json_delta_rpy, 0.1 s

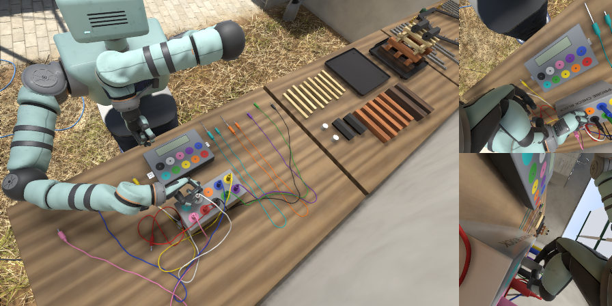R 627 48 932, 72 57 -40, -61 79 5, 2, tips 10 29 89, 15 48 91, 5 38 53. L 455 -24 1037, 89 21 -40, 30 36 88, 10, tips 14 -23 91, 15 -56 92, 5 -36 62. Base. Camera 786 -38 1584, -35 33 -88, 47 87 14

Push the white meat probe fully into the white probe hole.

{"right": {"position": {"x": 0.2, "y": 0.0, "z": 2.1}, "rotation": {"roll": 0.6, "pitch": -0.1, "yaw": 0.0}, "thumb": {"thumb_x": -1.1, "thumb_y": -1.2, "thumb_z": 0.1}, "index": {"index_x": 0.0, "index_y": 2.0, "index_z": 0.0}}, "left": {"position": {"x": 1.0, "y": -0.2, "z": -0.3}, "grip": 0.13}}
